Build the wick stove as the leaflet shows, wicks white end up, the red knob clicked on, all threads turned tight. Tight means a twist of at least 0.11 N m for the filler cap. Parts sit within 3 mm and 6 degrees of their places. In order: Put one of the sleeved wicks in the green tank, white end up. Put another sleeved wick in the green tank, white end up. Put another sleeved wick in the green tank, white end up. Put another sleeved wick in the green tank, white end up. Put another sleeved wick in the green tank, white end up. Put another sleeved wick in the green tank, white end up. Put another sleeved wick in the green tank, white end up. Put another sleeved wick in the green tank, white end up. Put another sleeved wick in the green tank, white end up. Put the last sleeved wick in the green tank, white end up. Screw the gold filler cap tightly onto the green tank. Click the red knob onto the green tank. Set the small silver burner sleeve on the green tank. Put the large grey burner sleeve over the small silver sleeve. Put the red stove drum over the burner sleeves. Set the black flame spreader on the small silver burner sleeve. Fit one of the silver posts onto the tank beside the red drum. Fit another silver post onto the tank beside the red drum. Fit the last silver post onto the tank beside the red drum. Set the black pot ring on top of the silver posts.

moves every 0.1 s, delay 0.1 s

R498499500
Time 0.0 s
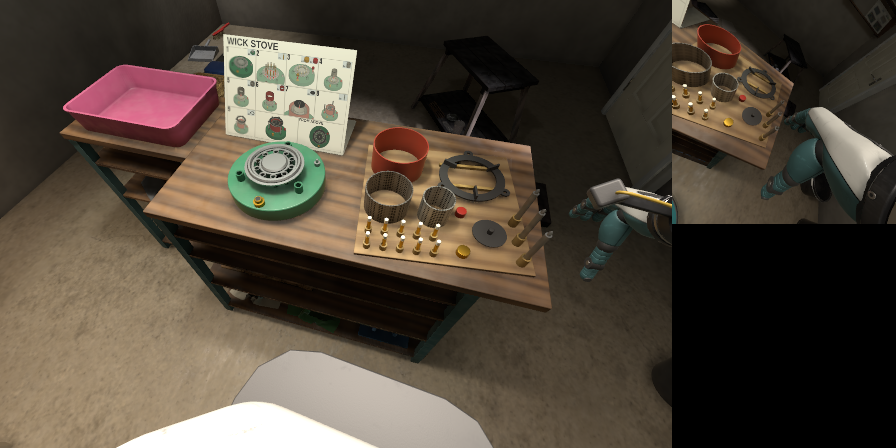C554 R590599313500600500533500594096t515488623i521606624m504606625r487607622l472604602e606502230 E520553

hold
Ri501500500r500489501l500498501
R499498500i502500500m501500500r500458494l502476507
Rm502500500r502437467l506446496
Rm502500500r503452448l507440467
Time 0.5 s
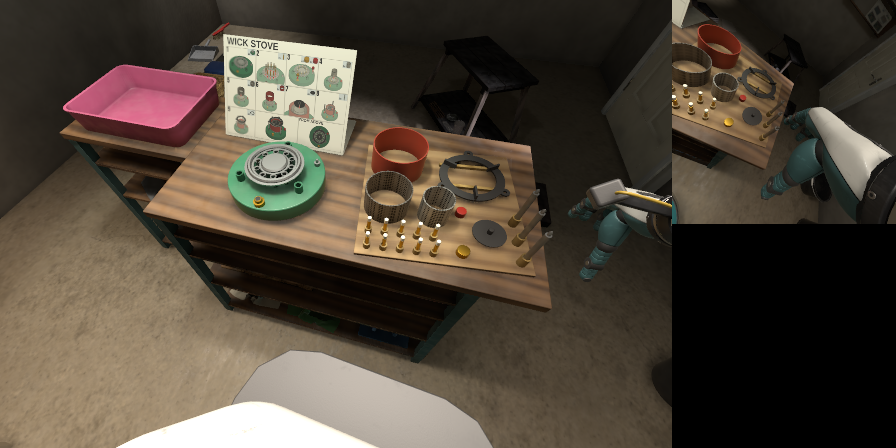C554 R590599313500600500533500594096t515488623i523605624m505606625r488560612l475574609e606502230 E520553

Ri501500500l505464455
Rl501491467
Rl500501486
Rr500500498l500501496
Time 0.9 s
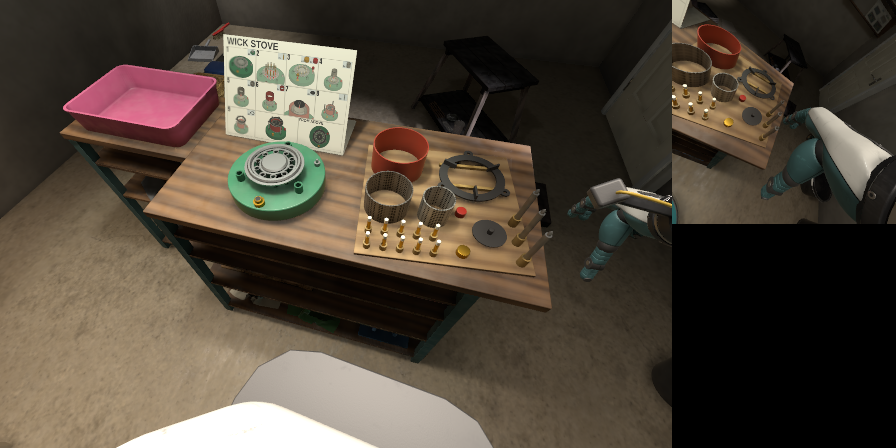C554 R590599313500600500533500594096t515488623i524605624m506606625r490540570l479538563e606502230 E520553

R498496500r500501496l500501497
R498489500r500500498e501493498
R498480500r500500498e500484498
R499472500e500476497
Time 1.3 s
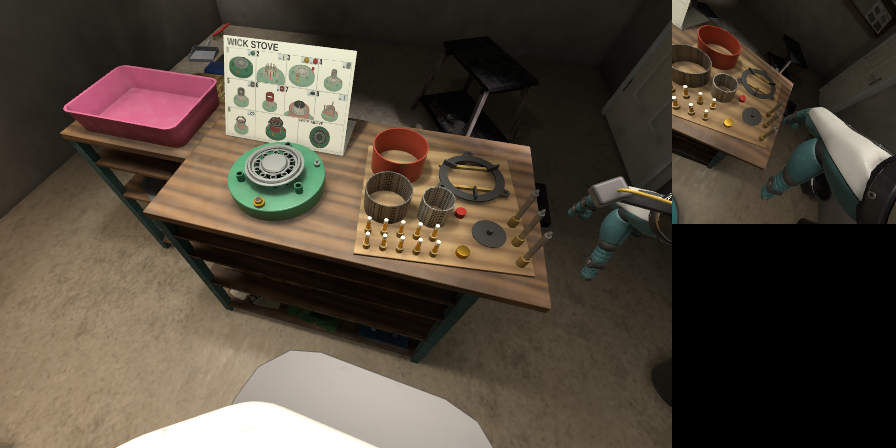C554 R590598314500600500533500594096t515488623i524605624m506606625r490540568l478539560e606502230 E520553

R499470500e500474497
R499473500e500476498
R498477500e501479499
R498480500e502481500
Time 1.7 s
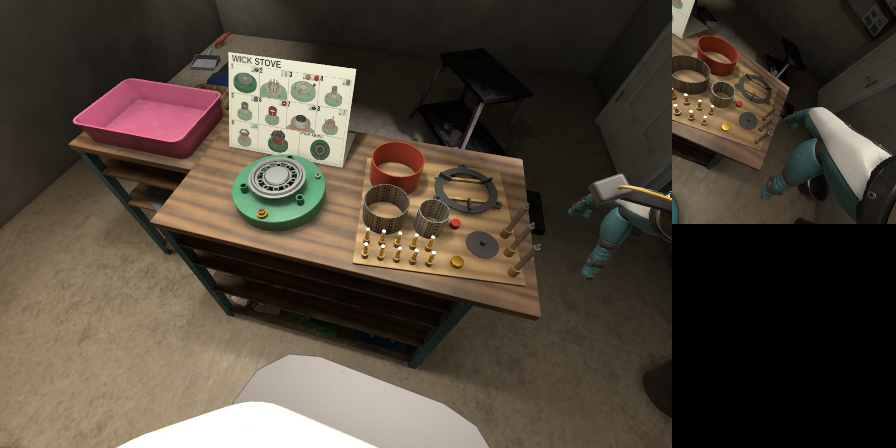C553 R590597315500600500533500594096t515488623i524605624m506606625r490540567l478539560e605501231 E520553

R499478500e502480499
R499478500e503480500
R499484500e504485501
R498493500
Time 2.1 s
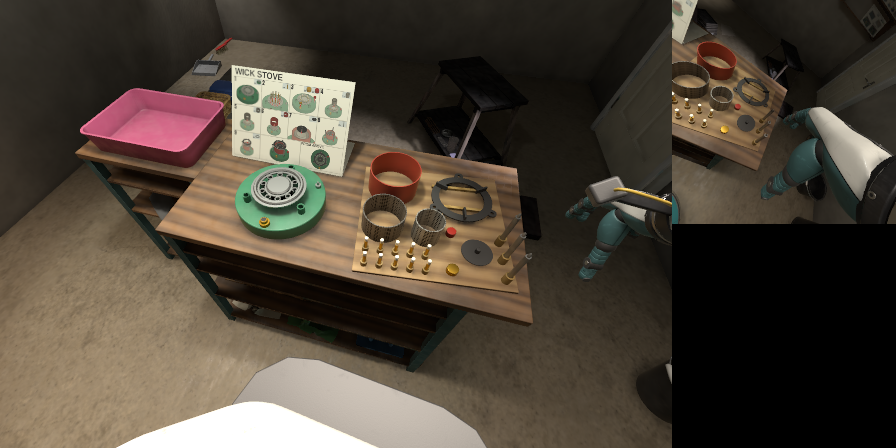C553 R590599316500600500533500594096t515488623i524605624m506606625r490540567l478539560e605502232 E520553

hold
hold
hold
hold
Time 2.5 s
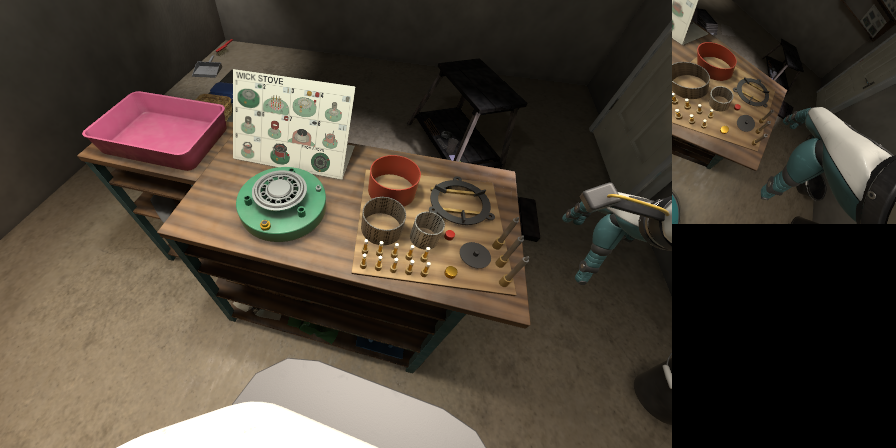C553 R591600316500600500533500594096t515488623i524605624m506606625r490540567l478539560e606502233 E520553

hold
B502503505
B506508516
B511516531
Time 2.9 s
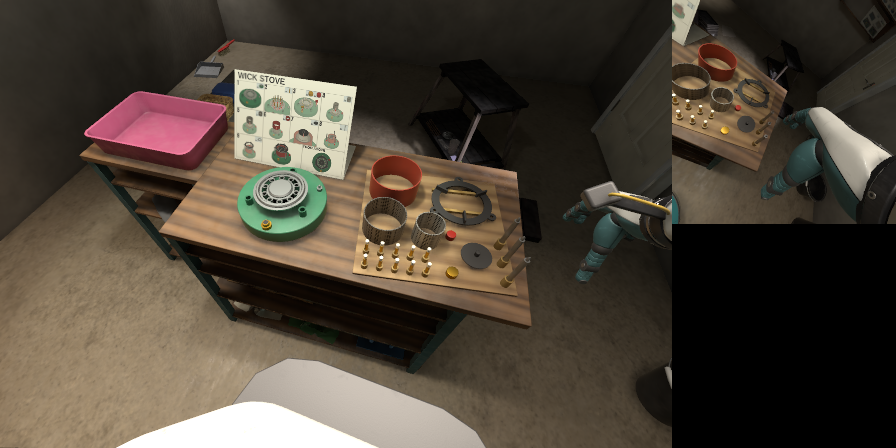C553 R590600316499600500533500594096t515488623i524605624m506606625r490540567l478539560e605501233 E520553

B516523544
B520529555
B523534565
B525538573
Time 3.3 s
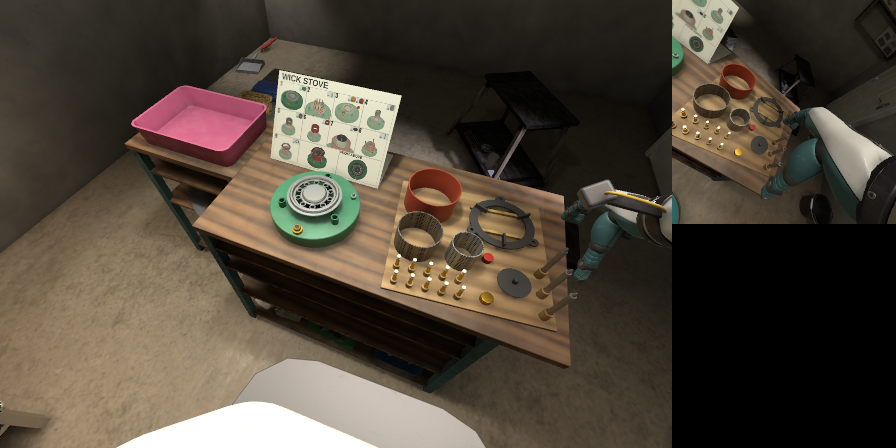C553 R590600316500600500533500594096t515488623i524605624m506606625r490540567l478539560e604500235 E520553

B526540576
B526541579
B525540576
B524538572
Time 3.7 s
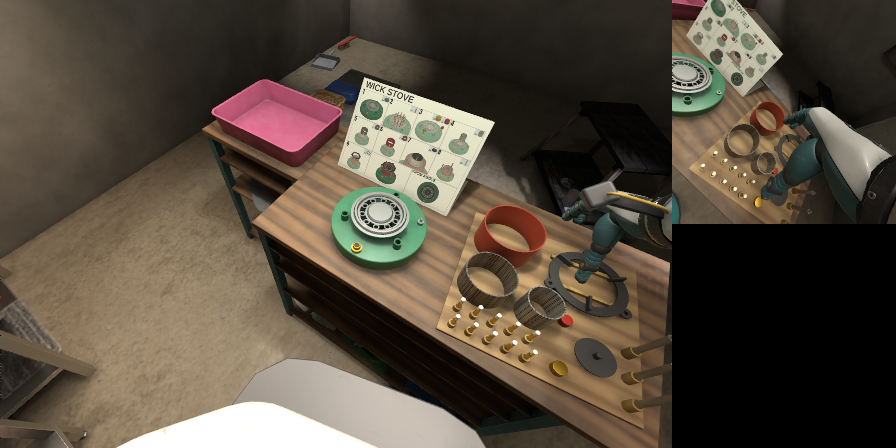C553 R590600316500600500533501594096t515488623i524605624m506606625r490540567l478539560e606501227 E520553

B523534565
B519528556
B516523545
B511516532
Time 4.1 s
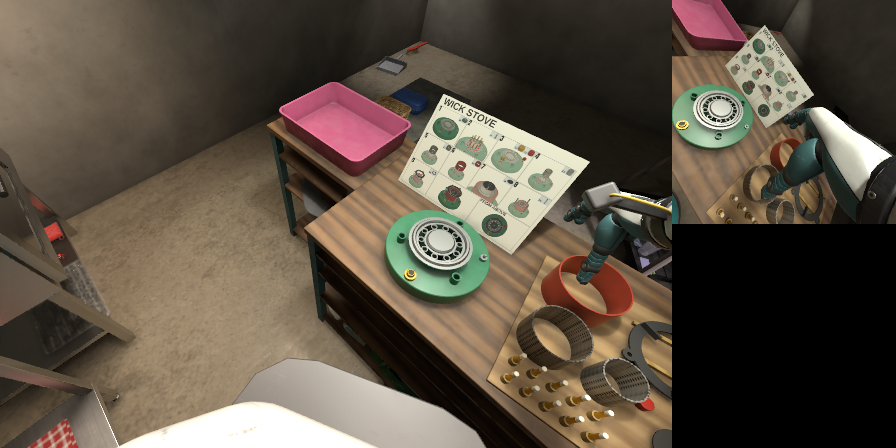C553 R591600315500600499533501594096t515488623i524605624m506606625r490540567l478539560e607501228 E520553

B506509517
hold
hold
hold
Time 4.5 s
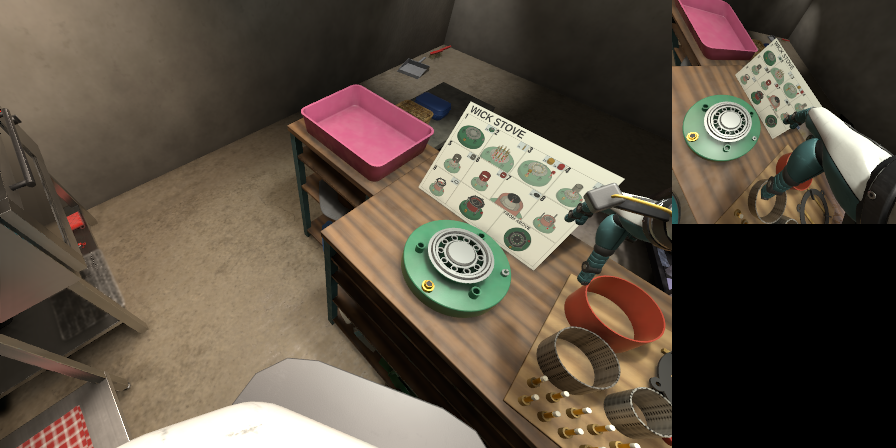C553 R591600315500600500533500594096t515488623i524605624m506606625r490540567l478539560e607502231 E520553

hold
hold
hold
hold
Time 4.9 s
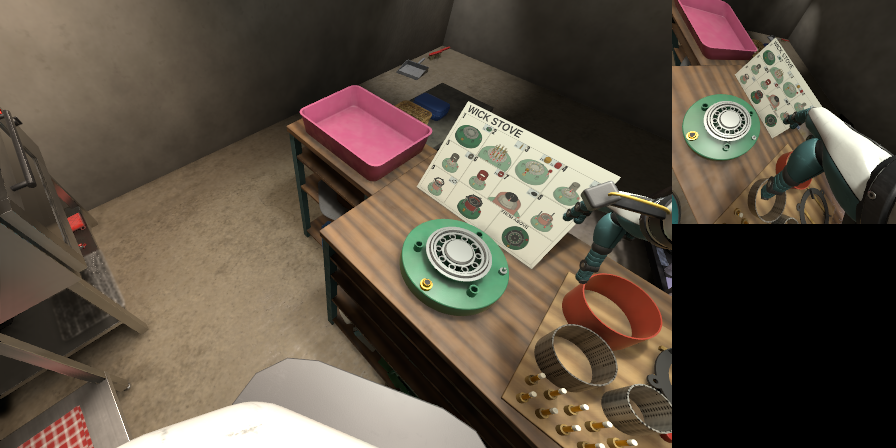C553 R590600316500600500533500594096t515488623i524605624m506606625r490540567l478539560e605501233 E520553

hold
hold
E498500
E483500
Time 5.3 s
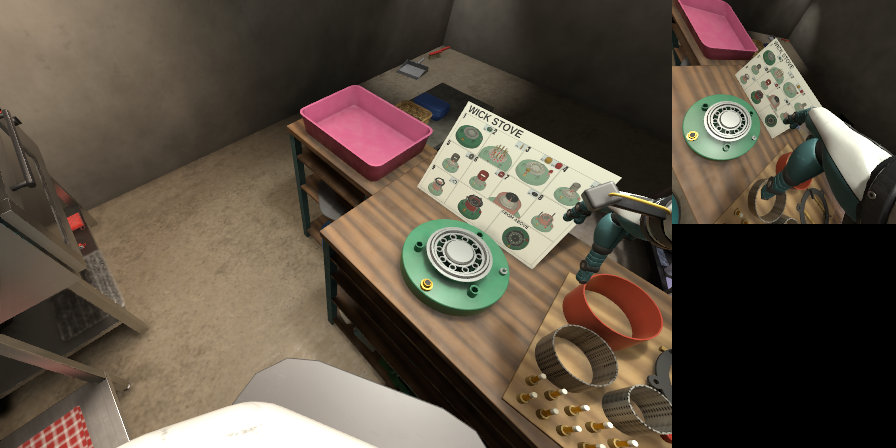C553 R590600316500600500533500594096t515488623i524605624m506606625r490540567l478539560e606501233 E520553

E456499
E422498
R498499500 E390498
E367497
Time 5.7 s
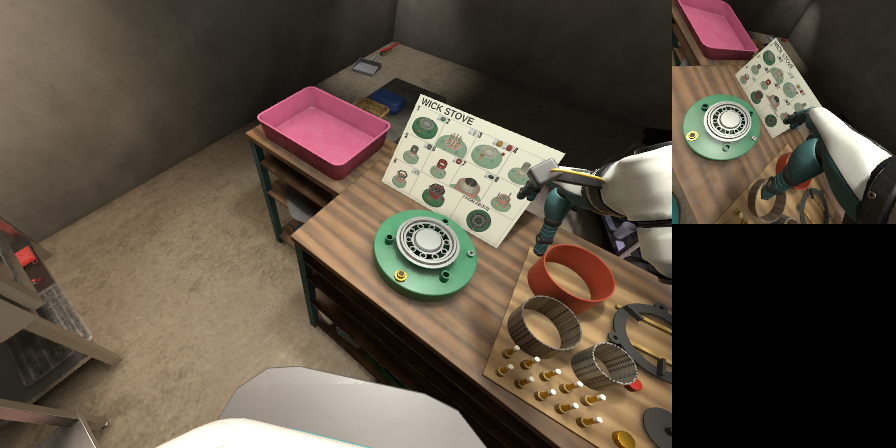C553 R565600338500600500508500600096t515488623i524605624m506606625r490540567l478539560e601501261 E504553

E358497
E364497
E382498
E412498
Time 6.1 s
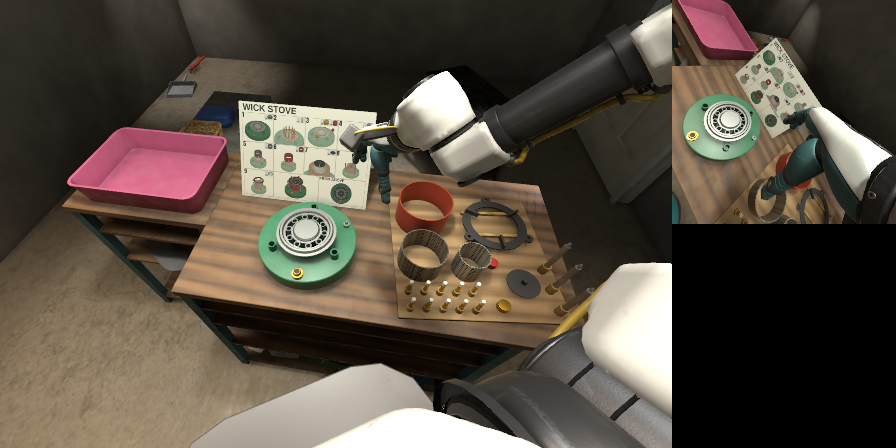C552 R503600358500600500458500591096t515488623i524605624m506606625r490540567l478539560e572502309 E475552

hold
hold
hold
hold
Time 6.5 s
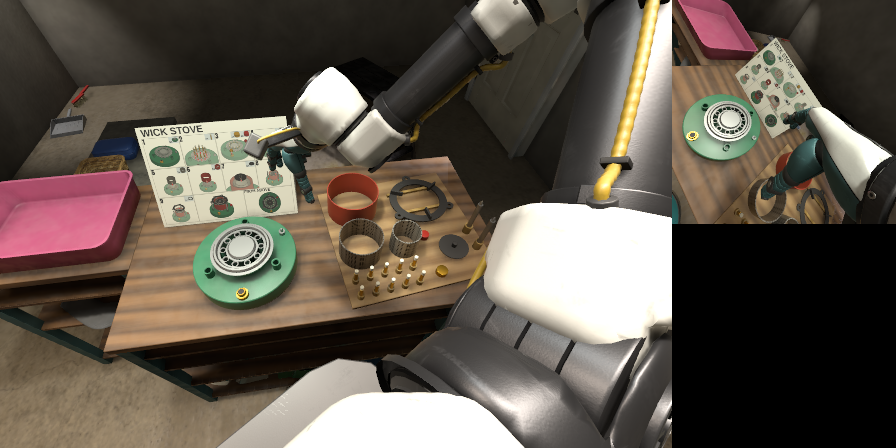C552 R473600356500600500438500578096t515488623i524605624m506606625r490540567l478539560e551502325 E462552

hold
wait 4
R501499500
R503499501
R505500502501500500500
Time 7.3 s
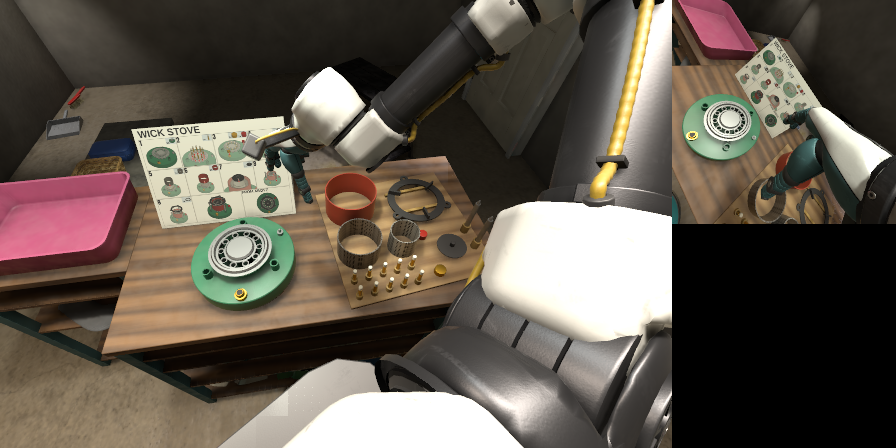C552 R473600356500600500437500578096t515488623i524605624m506606625r490540567l478539560e552503325 E461552

R507500503
R509502503501499501500
R511502503502499501500
R513504503
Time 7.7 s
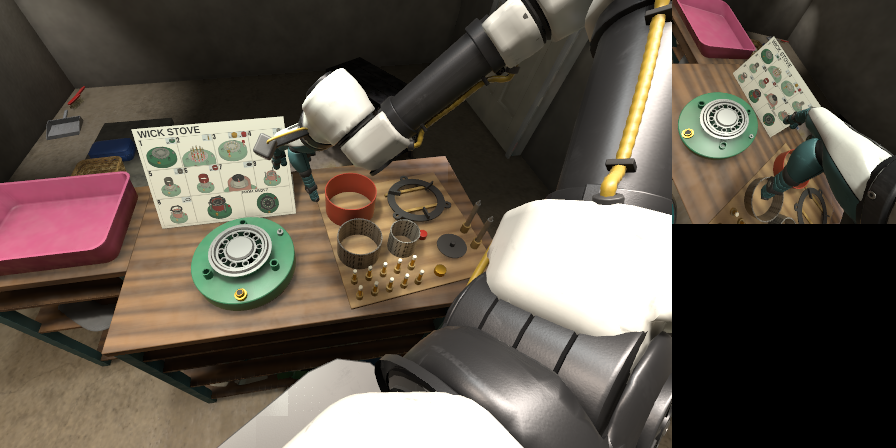C552 R476601358499600501437499578096t515488623i524605624m506606625r490540567l478539560e557506326 E461552

R514505503
R514507503501499500500
R515508502
R516510501501499500500
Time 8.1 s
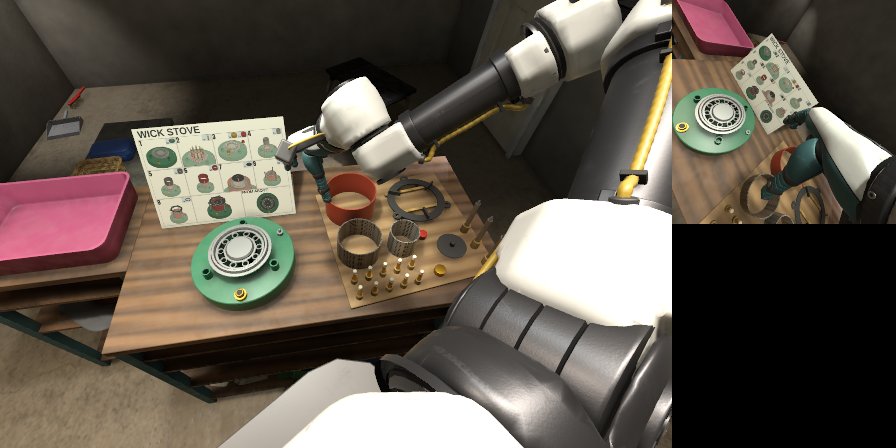C552 R482604359499600503436497577096t515488623i524605624m506606625r490540567l478539560e567517326 E461552

R516512499501499499500
R516514497500498499500
R514515495500497499500
R512516493499497499500
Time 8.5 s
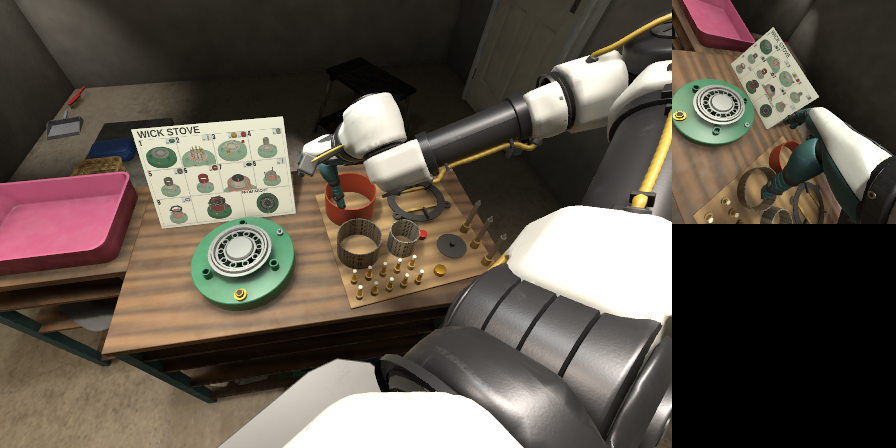C552 R488609359499600503435497576096t515488623i524605624m506606625r490540567l478539560e579533323 E461552

R511518492499497499500
R509518490498497499500
R507519488498496499500
R504518487498495499500
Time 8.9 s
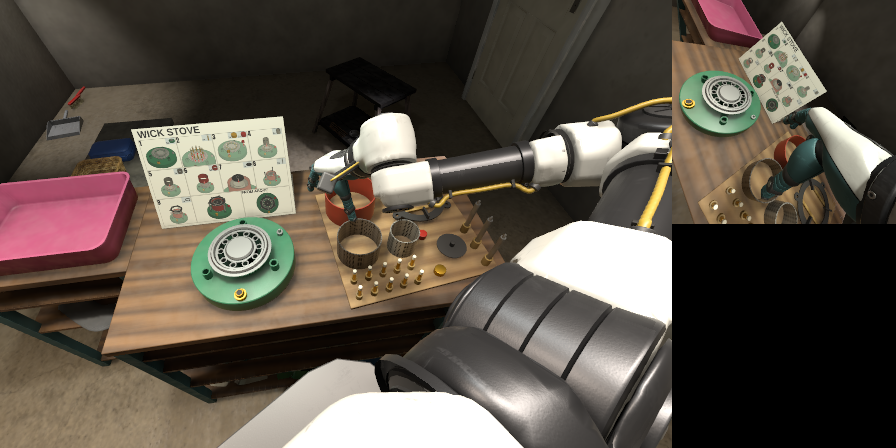C552 R493617356500600501431499572096t515488623i524605624m506606625r490540567l478539560e588557316 E461552

R502518486498495500500e506552478
R500517485497495500500e503553477
R498516484497495500500e499550477
R496514485498495500500e497541479
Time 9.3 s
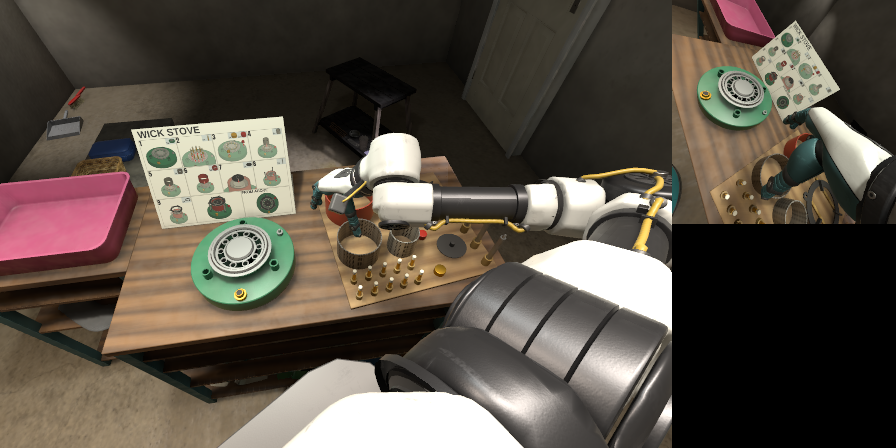C552 R495623351500600498427501568096t515488623i524605624m506606625r490540567l478539560e589571310 E461552

R495513485498495501500e495535481
R494511486498495501500e494531483
R494510488498495501500
R494508489498496500500
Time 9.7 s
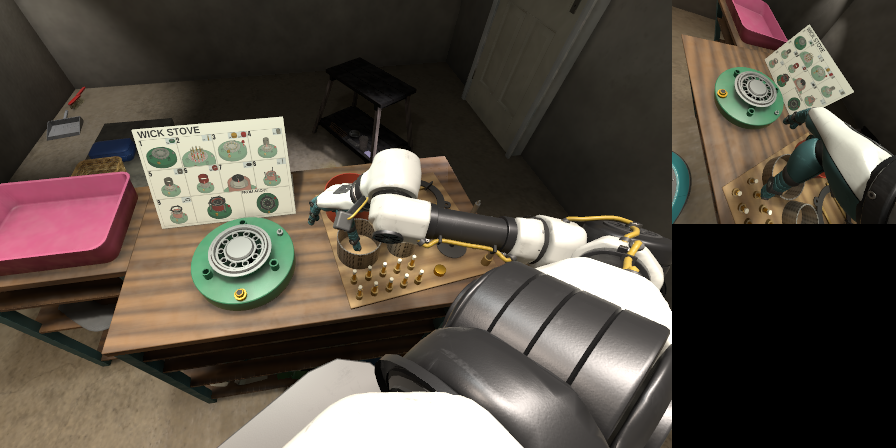C552 R494628345499600495422502563096t515488623i524605624m506606625r490540567l478539560e587586302 E461552

R494506491499496500500
R494504492499497501500
R496503495
R497502497
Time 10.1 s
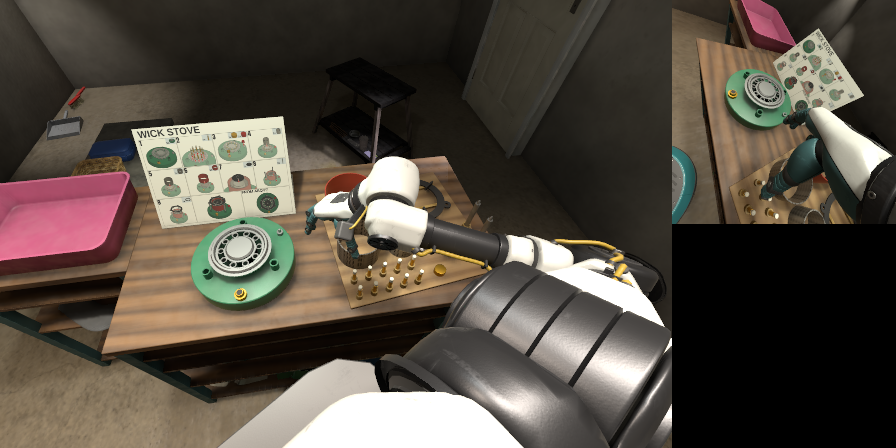C552 R492631342498600493419502559096t515488623i524605624m506606625r490540567l478539560e585595297 E461552

hold
hold
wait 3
R496499499
R495498499500499500500
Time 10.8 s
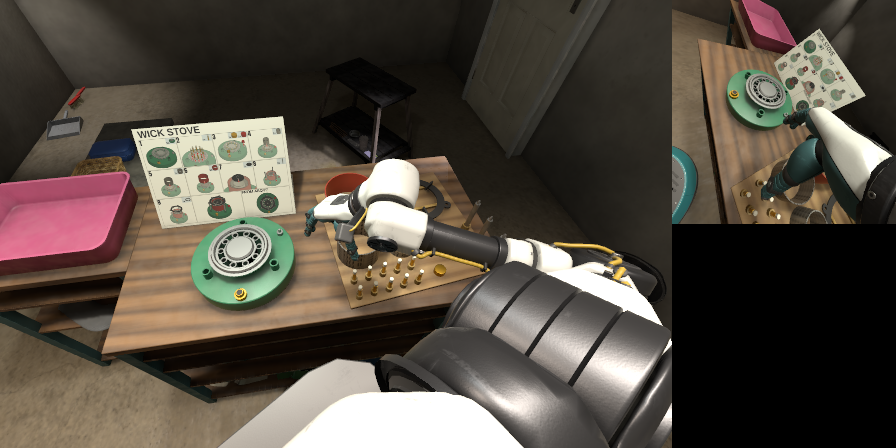C552 R492631342498600493419502559096t515488623i524605624m506606625r490540567l478539560e584596297 E461552

hold
hold
hold
R501508498501499500500t500509501i500488501m500491500
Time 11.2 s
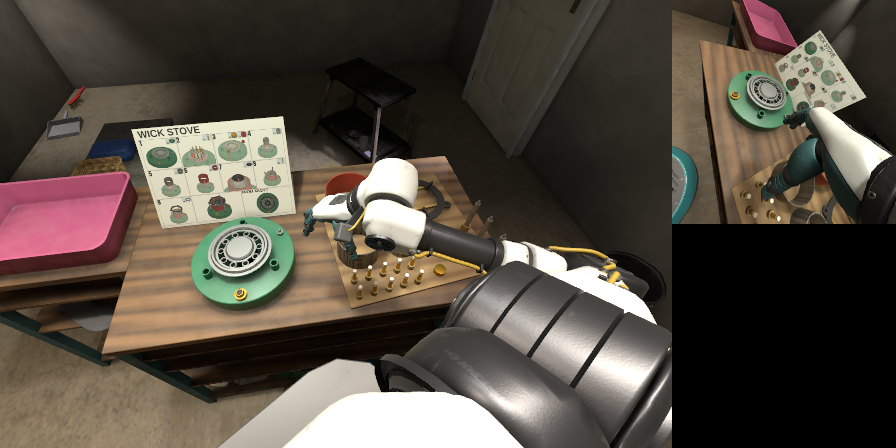C552 R492631341498600493419502558096t515488623i524605624m506606625r490540567l478539560e583598296 E461552

R506518497502497500500t500512501i500485501m500488500
R512532496502495500500t500514501i500487500m500488500
R516541496503493500500t500512500i500489500m500488500
R520548494504493501500t500512500i500488500m500488500
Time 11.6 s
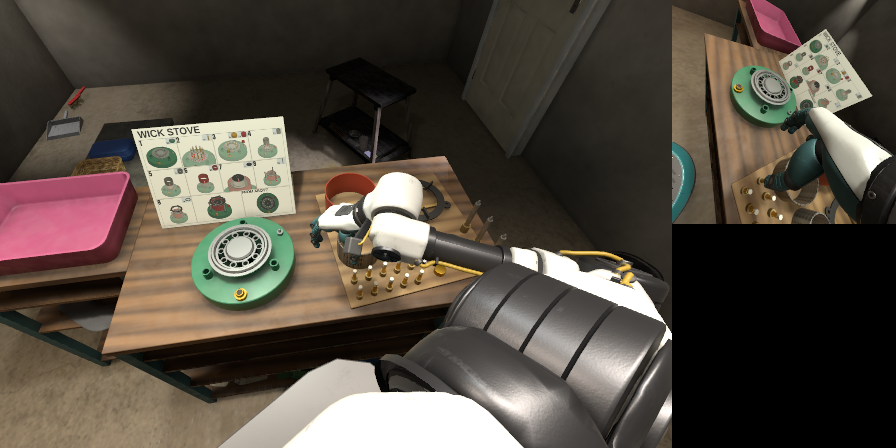C552 R495639341498600495416501554074t515502624i524589625m506593625r490540567l478539560e587596293 E461552

R523550493504492501500t500512500i500488500m500488500
R526547492504493501500t500511500i500488500m500488500
R526542492504494502500t500510500i500488500m500488500
R521534493t500509500i500493500m500488500
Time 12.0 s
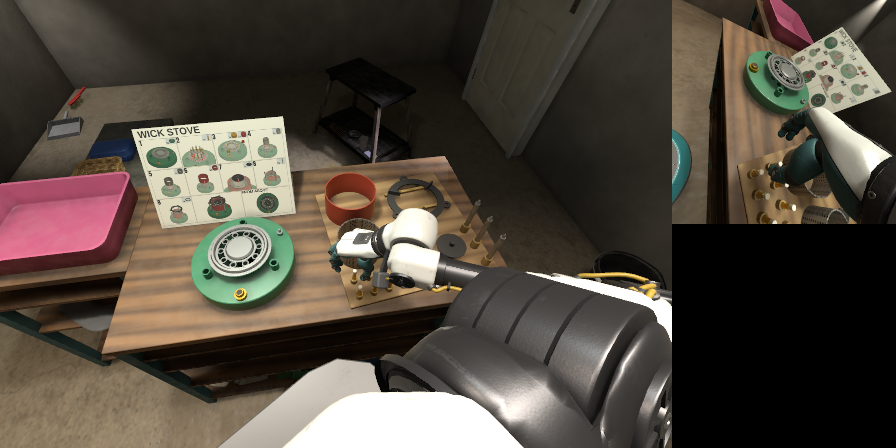C552 R504658338497600500411497546044t515516624i524573626m506577625r490540567l478539560e591595284 E461552

R514524496502498501500t500510500i500494500m500495500
R505512498t500503500m500495500
R501505499t500504500m500496500
Rt500502499i500498499m500498499r500500499
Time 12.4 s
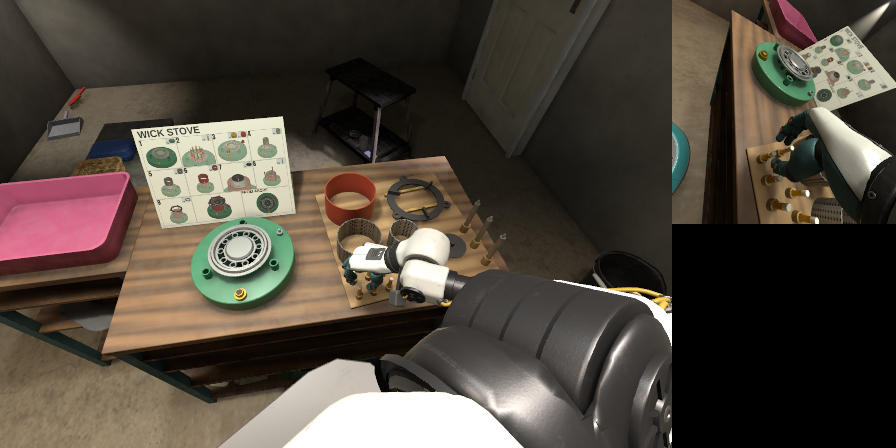C552 R510666337495600503410495543027t515525625i524566626m506568626r490540567l478539560e593594279 E461552

Rt501508498i500496499m500497499r500500498l501500498
Rt500502500i500499500m500499500r500500499l501500500
R499499500t500504500i500498500m500497500r500500499l500500499
Rt499498501i500502501m500501501r500500501l500500501
Rm500501500
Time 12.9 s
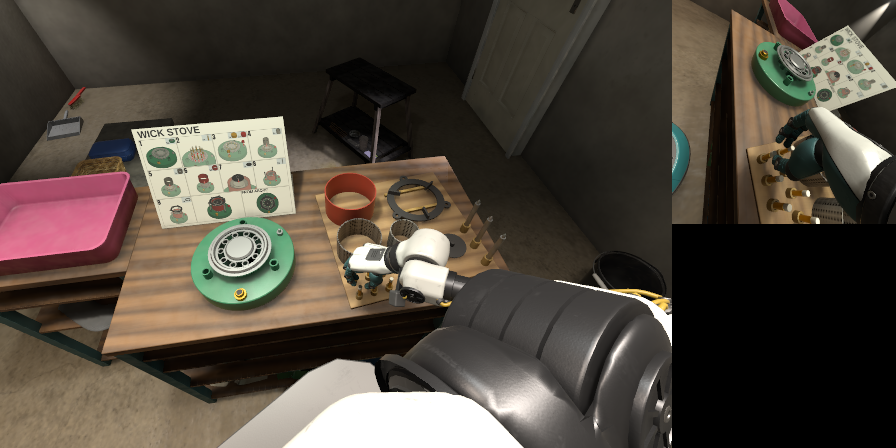C552 R510667337495600502410495543017t515531624i524563625m506564625r490540565l479539559e593595279 E461552

Ri500502500
Rt500499500
hold
R499499501
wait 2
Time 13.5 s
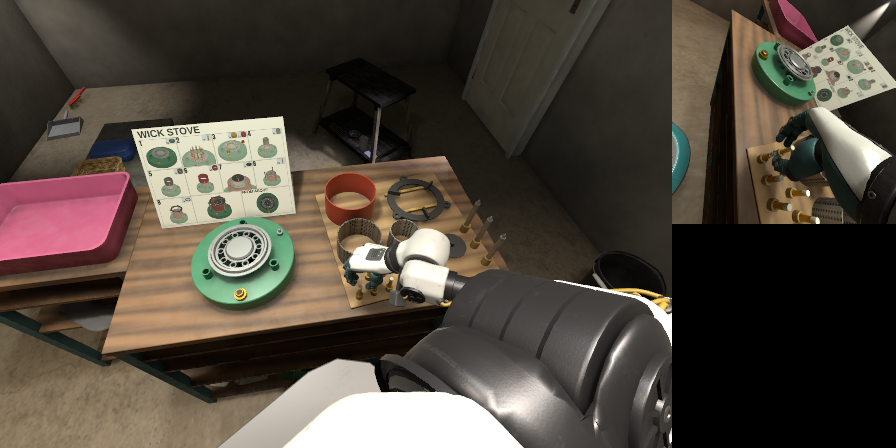C552 R510667337495600502410495543022t515529624i524565625m506565625r490540566l479539559e593595279 E461552

hold
R500504500500499500500
R502509501
R502513501
R500514501
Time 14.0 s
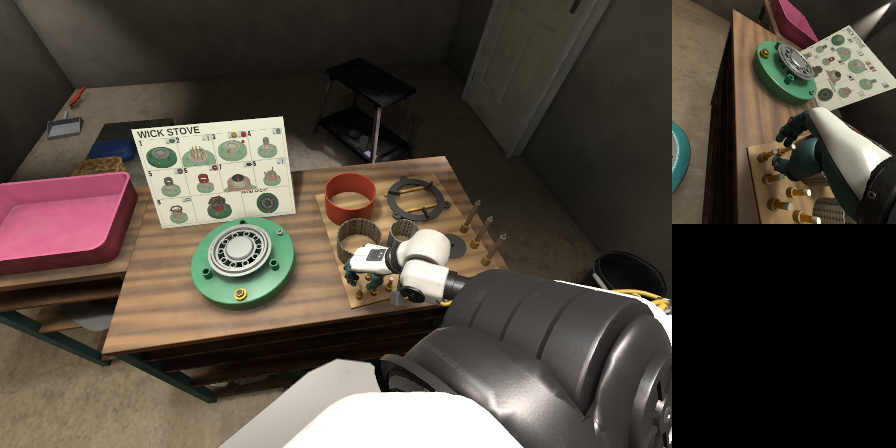C552 R510668337495600502410495543022t515529624i524565625m506565625r490540566l479539559e593595278 E461552

R498513500
R498511500
R498506500
hold
